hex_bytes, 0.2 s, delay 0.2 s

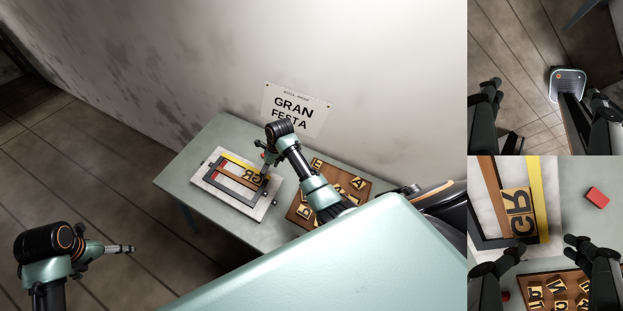R 146 716 442, 0 100 0, 59 0 81, 57, tips 0 -38 146, 12 36 147, -12 37 147. L -381 675 96, 0 100 0, 91 0 40, 126, tips 0 75 145, 12 -74 147, -12 -74 147. Base. Camera 1676, 0 81 58, 100 0 0

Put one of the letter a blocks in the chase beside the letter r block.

5AB9B88048037FF8AC8B2800800800800800800800800800800800800800800800000800800800800800800800800800800800800
